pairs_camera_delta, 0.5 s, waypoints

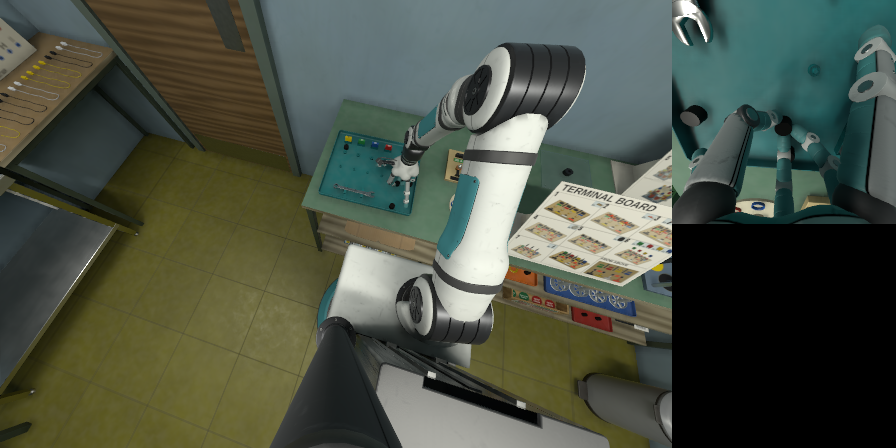R 255 -172 922, 0 36 93, 89 -43 17, 17, tips 0 -17 147, 106 -34 135, 10 13 147, -9 13 147, -106 -35 135. Base. Camera 818, 0 -36 -93

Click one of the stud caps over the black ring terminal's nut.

position x=+0 y=-6 z=-14 rotation rx=+0.1 ry=+0.2 rz=+0.5 grip=-14 thumb thumb_x=+0 thumb_y=+8 thumb_z=-4 index index_x=-7 index_y=+2 index_z=+5 middle middle_x=-4 middle_y=-6 middle_z=-3 ring ring_x=+4 ring_y=-6 ring_z=-3 little little_x=+7 little_y=+2 little_z=+5 | base forward=+0 left=+0 turn_left=+0.0
